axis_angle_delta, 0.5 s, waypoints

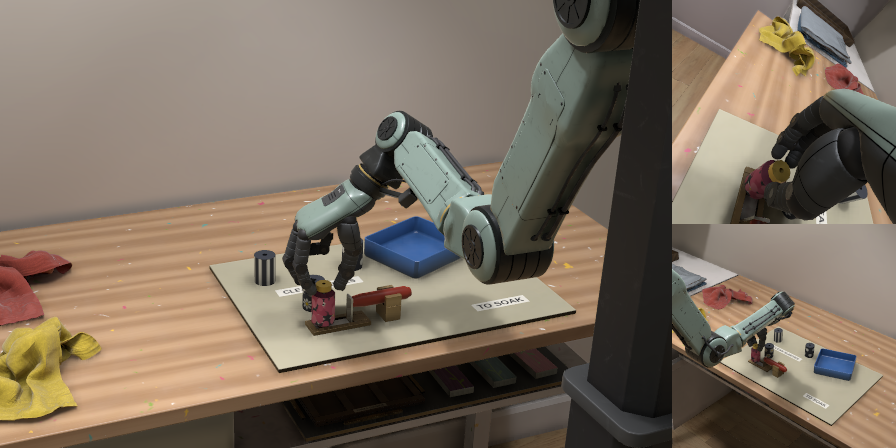R 613 88 94, -1 0 -100, 26 97 0, 28, tips 19 33 149, 31 79 150, 9 79 150, -13 48 79. Base. Camera -832 725 933, 83 -37 -42, -40 -92 2

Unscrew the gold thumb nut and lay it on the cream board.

position: 0.0 0.0 0.0; rotation: 0.00 -0.01 -1.00 40.8; gripper: 2.8; thumb: 0.0 -0.1 0.0; index: 0.0 0.0 0.0; middle: 0.0 0.0 0.0; ring: 0.0 0.0 0.0
base: 0.0 0.0 0.0
